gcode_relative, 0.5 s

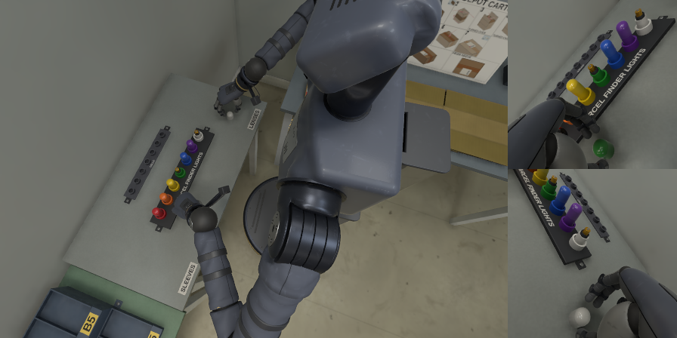R 365 -235 904, 0 -1 -100, 91 42 0, 36, tips 15 22 125, 24 72 125, 6 73 126, -10 40 66, -22 39 60. L 381 161 903, 0 0 -100, -90 43 0, 36, tips 15 -22 124, 24 -72 125, 6 -73 126, -10 -40 66, -21 -39 60. Base. Camera 144 284 1777, 8 -33 -94, -97 -24 0

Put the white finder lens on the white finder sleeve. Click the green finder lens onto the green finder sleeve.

T1 G91 G1 X0.2 Y0.2 Z-19.5 A0.0 B0.0 C0.0 S36.1
T2 G91 G1 X0.3 Y-0.3 Z-19.4 A0.0 B0.0 C0.0 S36.3
